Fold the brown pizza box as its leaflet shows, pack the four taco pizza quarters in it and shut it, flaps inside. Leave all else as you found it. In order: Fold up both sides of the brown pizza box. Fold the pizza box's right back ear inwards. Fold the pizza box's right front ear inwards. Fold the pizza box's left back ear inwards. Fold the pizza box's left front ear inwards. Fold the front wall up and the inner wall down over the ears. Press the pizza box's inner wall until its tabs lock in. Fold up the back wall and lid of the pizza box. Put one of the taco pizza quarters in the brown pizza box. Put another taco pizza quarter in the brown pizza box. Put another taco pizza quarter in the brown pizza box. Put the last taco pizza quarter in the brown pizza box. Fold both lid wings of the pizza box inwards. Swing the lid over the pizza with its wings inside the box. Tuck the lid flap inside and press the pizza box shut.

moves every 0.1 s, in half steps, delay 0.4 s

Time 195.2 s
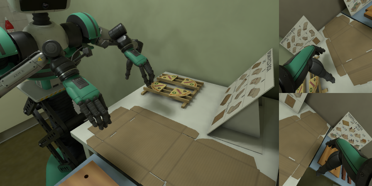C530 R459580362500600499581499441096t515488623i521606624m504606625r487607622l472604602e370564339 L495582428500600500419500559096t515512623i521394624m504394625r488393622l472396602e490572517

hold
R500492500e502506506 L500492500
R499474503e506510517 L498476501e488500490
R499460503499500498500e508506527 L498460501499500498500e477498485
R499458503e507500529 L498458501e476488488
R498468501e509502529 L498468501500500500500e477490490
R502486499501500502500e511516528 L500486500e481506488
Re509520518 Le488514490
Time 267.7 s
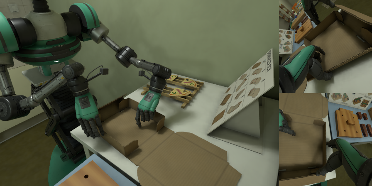C530 R453607388506593537529534410096t515489623i521606624m504606625r487607621l472604602e368594398 L503621406506600506568492573049t514496622i516406624m506456574r490460566l479461559e480576490

Li500491498
Lt501499501i500492499
Ri501498501 Lt501498501i500493500
Li500494500
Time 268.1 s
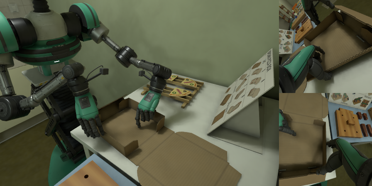C530 R453607388506593537529534410096t515491623i521606624m504606625r487607621l472604602e368594398 L503621406506600505568492573051t512496623i515404623m506456574r490460566l479461559e479576490

Lt501497500i500495500
Li500496500
Li500497500
Li500498500
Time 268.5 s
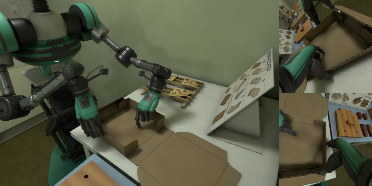C530 R453607388506593537529534410096t516491623i521606624m504606625r487607621l472604602e368594398 L503621406506600505568492573050t512496623i515405623m506456574r490460566l479461559e479576490

hold
Lt501500500i500499500
Rt499501500 Li500500501
Li500501501
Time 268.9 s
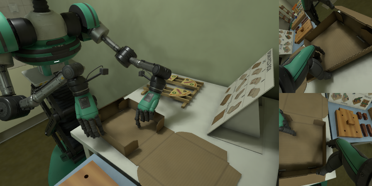C530 R453607388506593537529534410096t516491623i521606624m504606625r487607621l472604602e368594398 L503621406505600505568492573048t512494623i515406623m506456574r490460566l479461559e479576490

Li500501501
Ri500498501 Li501502501
Li501503501
Lt501500500
Li501504501
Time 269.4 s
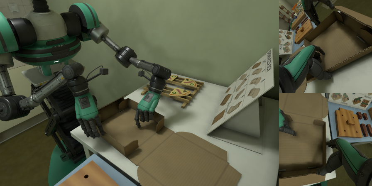C530 R453607388506593537529534410096t516491623i521606624m504606625r487607621l472604602e368594398 L503621406505600505568492573048t513495623i515407623m506456574r490460566l479461559e479576490

hold
Ri501500500 Lt500499500i501505501
Ri500501500 Lt500499500
Li501506501
Li501506502
hold
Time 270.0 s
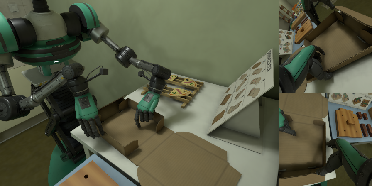C530 R453607388506593537529534410096t516491623i521604625m504606625r487607621l472604602e368594398 L502621405505600505568492573049t513496623i515408623m506456574r490460566l479461559e479576490

Li501507502
hold
Ri501500500 Li501507501
Li501508501
hold
Lt501498500i501508501
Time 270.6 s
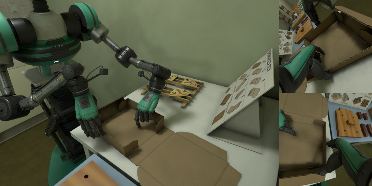C530 R453607388506593537529534411096t516491623i521606624m504606625r487607621l472604602e368594398 L502621405505600505568493573049t512496623i515409624m506456574r490460566l479461559e479576490

hold
Li501509501
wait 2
Lt501497500
Ri501499500 Li501510500
hold
Ri501498500
Ri500497501
Ri500496501 Li502511501
Ri500495502
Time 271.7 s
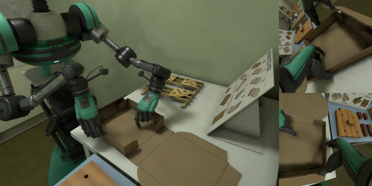C530 R453607388506593537529534411096t516491623i521605624m504606625r487607621l472604602e368594398 L502621405505600505568493573048t513496623i515409624m506456574r490460566l479461559e479576490

Ri500494502
Ri500494502 Lt501496500i502512501
Ri500493502 Li501512501
Lt501495500
Ri501495501 Li501513502
hold
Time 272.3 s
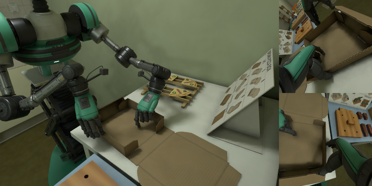C530 R453608388506593537529534410096t515491623i521603625m504606625r487607621l472604602e368594398 L502621405506600505568492573048t513496623i515409623m506456574r490460566l479461559e479576490

Ri501498500 Lt501494500
Li501513501
Lt501493501
Ri501497501 Li501514500
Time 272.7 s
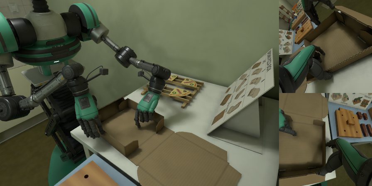C530 R453607388506593537529534410096t515491623i521599626m504606625r487607621l472604602e368594398 L502621405505600505568492573048t513496623i515410624m506456574r490460566l479461559e479576490

Ri501496501
Lt502492500
Li502514500
Lt502491500
hold
Lt502491500
Ri500496501 Lt502490500
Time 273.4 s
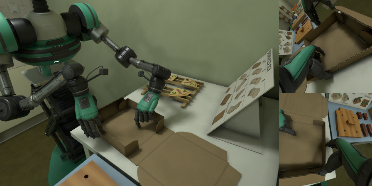C530 R453608388506593537529534411096t515491623i521598626m504606625r487607621l472604602e368594398 L502621405505600505568493573048t513497624i515410624m506456574r490460566l479461559e479576490

Li502515500
hold
hold
Li501516501
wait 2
Rt501501501 Lt502490500i502517501
Lt502489500
Ri501497501
hold
Li501518500
Ri501498500
Ri501499500
R503502501i501500500
R494500507505498502500 Lt502488499
R482498515510496505500e493500498
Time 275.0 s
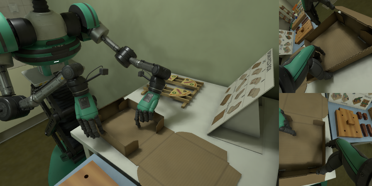C530 R453607388506593537529534410095t516492624i521597626m504606625r487607621l472604602e368594398 L502621405505600505568493573048t513496623i515410624m506456574r490460566l479461559e479576490

R475502524503494503500
R471508530489494500500t499500499 Li502519499
R473514531478494498500i500498500
R478518527469494497500
R483520522466496494500
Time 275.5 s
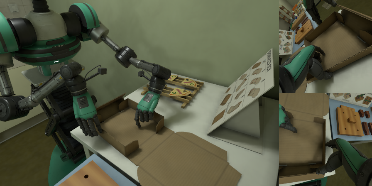C530 R450607390503591541530538412096t516492624i521600626m504606625r487607621l472604602e367594398 L502621405505600505568493573046t513495623i515411624m506456574r490460566l479461559e479576490

R489520517466496494500 Li501515500
R504516500474496495500t498502501i500498501 Li501514501
R520514486486498497500i500497501
R529514474496500500500 Li502513501
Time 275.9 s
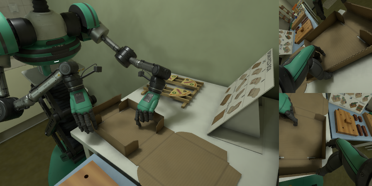C530 R444610396504597524534521408096t517491623i521599626m504606625r487607621l472604602e359596399 L502621405505600505568492573045t513494623i515413623m506456574r490460566l479461559e479576490

R534510470503502501500i501499500
R534504470506504504500t502503501i501501500 Li502512501
R534496470508506503500
R534496472505508502500t504502500 Li501511501
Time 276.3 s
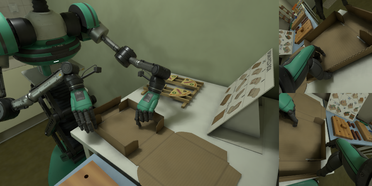C530 R445611395507599510536507407096t513489622i520596627m504606625r487607621l472604602e356595398 L502621405506600505568492573045t513495623i515414624m506456574r490460566l479461559e479576490

R533500475502510499500t504501500i501501500 Li501510501
R532506477501510502500t506500500i501501499
R531512475498512507500i501502499e536488495 Li501509501
R530514478493510511500t500498501e538484492 Li501509500
